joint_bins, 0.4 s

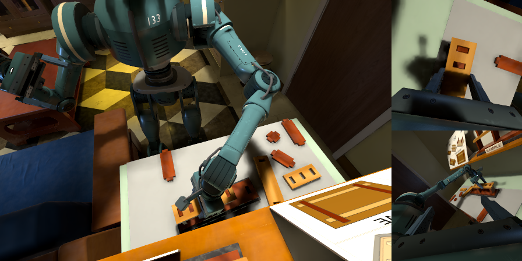R joints 10 37 36 137 -62 88 5, 302 -209 406, 30 93 -22, 84 -36 -41, 110. L joints 70 29 -72 69 -99 77 -38, 583 134 125, 8 -29 -95, -96 -27 0, 55. Torso joints 443. Base. Camera 710 155 705, -57 -1 -82, 8 99 -7

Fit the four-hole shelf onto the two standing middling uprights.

128 128 129 128 128 128 128 255 129 128 128 129 129 129 129 172 128 128 128 128
